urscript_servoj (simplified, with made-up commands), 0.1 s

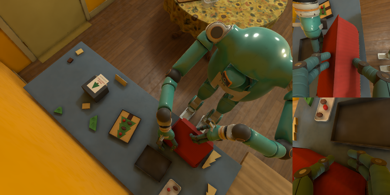R joints 60 20 -15 73 49 -84 106, 626 -65 54, 31 47 -83, 31 -87 -38, 28, tips 0 -23 145, 12 22 147, -12 22 147. L joints 68 36 -34 105 71 -86 59, 494 0 161, 22 -52 -83, -95 6 -29, 48, tips 0 33 145, 12 -31 146, -12 -33 146. Torso joints 475. Base. Camera 832 -87 1093, -32 -23 -92, -64 77 3
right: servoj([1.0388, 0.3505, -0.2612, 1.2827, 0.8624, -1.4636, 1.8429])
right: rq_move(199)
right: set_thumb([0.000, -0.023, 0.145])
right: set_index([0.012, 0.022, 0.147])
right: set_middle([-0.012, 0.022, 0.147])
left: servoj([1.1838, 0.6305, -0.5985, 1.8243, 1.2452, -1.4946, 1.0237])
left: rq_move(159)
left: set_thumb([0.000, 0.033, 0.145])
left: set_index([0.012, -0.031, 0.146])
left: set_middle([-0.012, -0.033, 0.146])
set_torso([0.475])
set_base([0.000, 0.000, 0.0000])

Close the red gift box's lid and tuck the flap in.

right: servoj([1.0398, 0.3507, -0.2609, 1.2811, 0.8623, -1.4630, 1.8423])
right: rq_move(198)
left: servoj([1.1250, 0.6544, -0.6210, 1.9338, 1.1089, -1.4185, 1.0251])
left: rq_move(194)
left: set_thumb([0.000, 0.029, 0.145])
left: set_index([0.012, -0.029, 0.146])
left: set_middle([-0.012, -0.028, 0.146])
